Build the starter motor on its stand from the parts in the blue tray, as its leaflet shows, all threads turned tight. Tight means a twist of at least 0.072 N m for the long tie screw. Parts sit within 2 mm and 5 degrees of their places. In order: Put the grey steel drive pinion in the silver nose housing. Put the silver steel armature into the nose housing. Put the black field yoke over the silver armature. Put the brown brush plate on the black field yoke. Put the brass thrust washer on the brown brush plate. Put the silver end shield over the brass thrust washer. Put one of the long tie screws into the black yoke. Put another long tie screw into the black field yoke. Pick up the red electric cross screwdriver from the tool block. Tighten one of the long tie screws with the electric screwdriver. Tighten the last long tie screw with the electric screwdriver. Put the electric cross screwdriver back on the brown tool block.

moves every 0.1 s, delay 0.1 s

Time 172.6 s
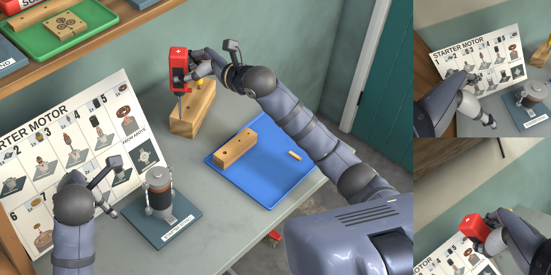C549 R487708488409541507509502600036t515519624i522570625m504570625r488570622l472565609e586730420 L444733412528592527569500427096t515512623i521394624m504394625r487393622l472396602e446745324

R506514548499517500500e481488502
R505515546499516499500
R504517539500514499500
R503522528500511500500
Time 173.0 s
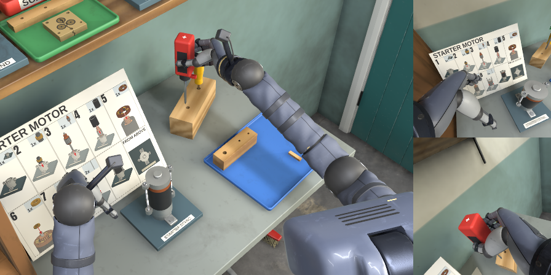C549 R490715509413542527531504595036t515519624i522570625m504570625r488570622l472565609e579726421 L444733412528592527569500427096t515512623i521394624m504394625r487393622l472396602e446745324

R501523515500506500500
R501518505
R500510500
hold
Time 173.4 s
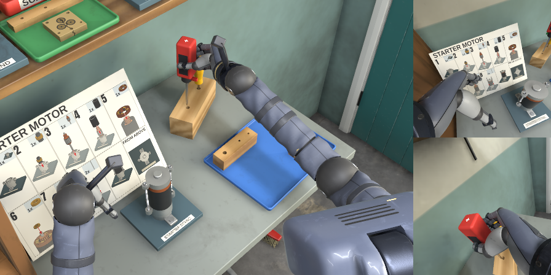C549 R490724515416542533538504592036t515519624i522570625m504570625r488570622l472565609e574725420 L444733412528592527569500427096t515512623i521394624m504394625r487393622l472396602e446745324

R500499499500501500500
hold
hold
hold
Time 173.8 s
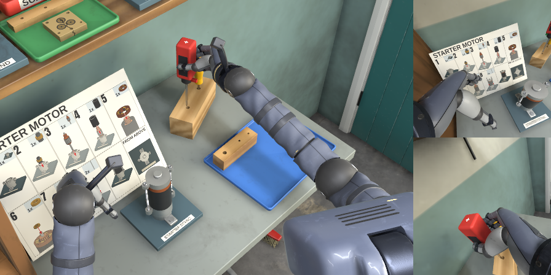C549 R490724515416542534539504592036t515519624i522570625m504570625r488570622l472565609e574726419 L444733412529592527569500427096t515512623i521394624m504394625r487393622l472396602e446745324

hold
hold
hold
R501498499
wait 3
R500500498501500500500
R500501497503500499500
R501502497503500499500
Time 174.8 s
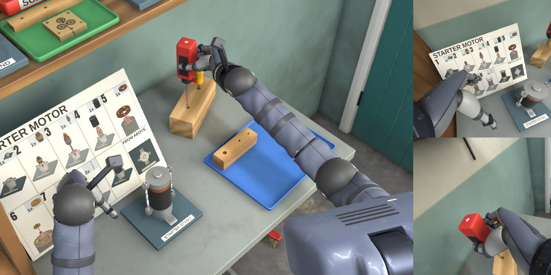C549 R490724515416542534539503592036t515519624i522570625m504570625r488570622l472565609e574726419 L444733412529592527569500427096t515512623i521394624m504394625r487393622l472396602e446745324

R501501498503500500500
hold
hold
hold
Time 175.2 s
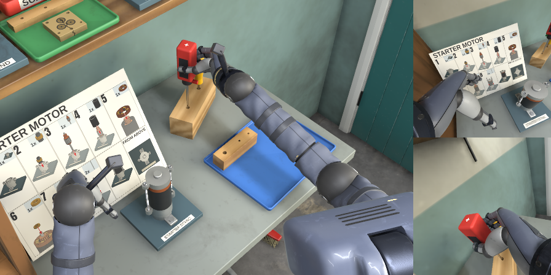C549 R491725514416542536539499592036t515519624i522570625m504570625r488570622l472565609e575728418 L445733412529592527569500427096t515512623i521394624m504394625r487393622l472396602e446745324

hold
Rt502532491i499484496r500495498l501500500
hold
hold
R501503500
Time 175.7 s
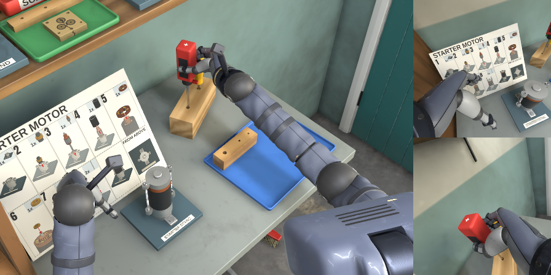C549 R490725514416541535539499592036t515519624i521570626m504570625r488570621l472565609e575728418 L444733412529592527569500427096t515512623i521394624m504394625r487393622l472396602e446745324

R501506500501500499500
R501508500r500497499
R500506500
R500505500499500500500
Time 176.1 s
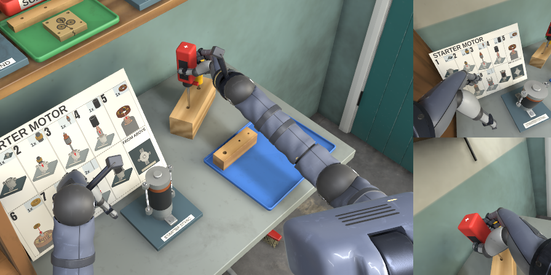C549 R491727515416542536539498592036t516519624i521570626m504570625r488570621l473565609e575729418 L445733412528592527569500427096t515512623i521394624m504394625r487393622l472396602e446745324

hold
hold
hold
hold
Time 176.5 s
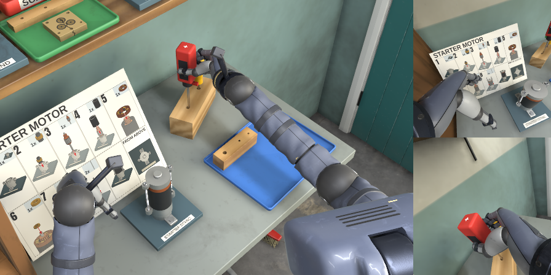C549 R490727515416541536538498592036t517519625i521570626m504570624r488570621l473565609e575729418 L445733412528592527569500427096t515512623i521394624m504394625r487393622l472396602e446745324

hold
R501501500
R501496500
R500490500
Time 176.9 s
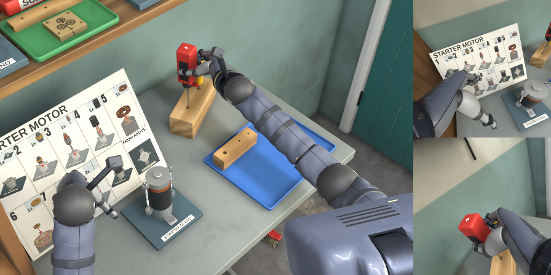C549 R491728515417542535539499592036t516519624i521570626m504570625r488570621l473565609e575729418 L444733412529592527569500427096t515512623i521394624m504394625r487393622l472396602e446745324

R500488499
R501493498t500533490
R501496499
hold
